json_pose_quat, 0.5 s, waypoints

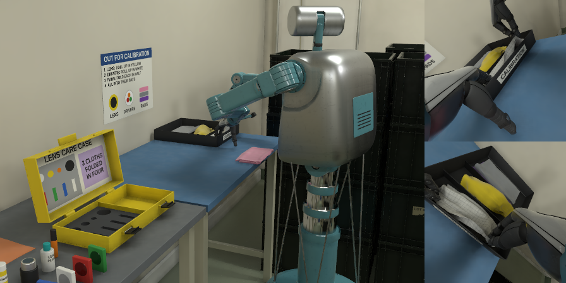R 648 -216 903, -33 -9 -94, 90 28 -34, 0, tips 13 43 125, 21 50 126, 4 49 125. L 542 -44 854, 11 -15 -98, -98 14 -14, 96, tips 16 12 123, 21 -106 124, 4 -106 126. Base. Camera -891 1752 1462, 63 -74 -26, -76 -65 1
{"right": {"position": [0.648, -0.216, 0.903], "rotation": [0.106, -0.586, -0.791, 0.138], "gripper": 0.000, "thumb": [0.013, 0.043, 0.125], "index": [0.021, 0.050, 0.126], "middle": [0.004, 0.049, 0.125]}, "left": {"position": [0.542, -0.044, 0.854], "rotation": [0.007, 0.650, -0.754, 0.096], "gripper": 0.096, "thumb": [0.016, 0.012, 0.123], "index": [0.021, -0.106, 0.124], "middle": [0.004, -0.106, 0.126]}, "base": [0.000, 0.000, 0.000]}

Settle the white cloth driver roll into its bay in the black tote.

{"right": {"position": [0.652, -0.214, 0.903], "rotation": [0.104, -0.586, -0.791, 0.138], "thumb": [0.016, 0.055, 0.121], "index": [0.020, 0.041, 0.122], "middle": [0.004, 0.046, 0.124]}, "left": {"position": [0.545, -0.043, 0.854], "rotation": [0.007, 0.650, -0.754, 0.097], "index": [0.021, -0.105, 0.124]}, "base": [-0.001, 0.000, -0.001]}
